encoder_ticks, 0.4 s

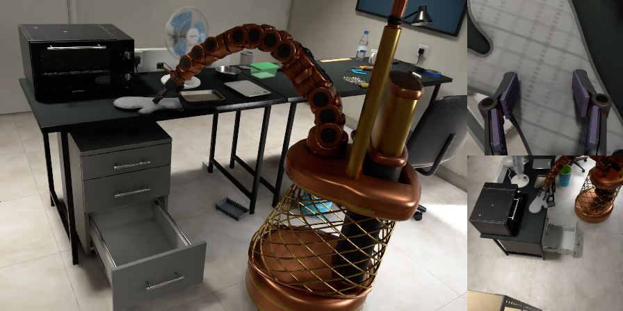R joints 3 17 9 17 12 8 -36, 812 -114 794, 63 7 -78, 11 -99 0, 60. Torso joints 433. Camera 142 1538 1469, 16 -87 -47, -97 -23 11
2082,2237,2149,2246,2189,2139,1636,60,433

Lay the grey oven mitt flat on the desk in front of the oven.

2074,2260,2133,2216,2196,2158,1670,60,433
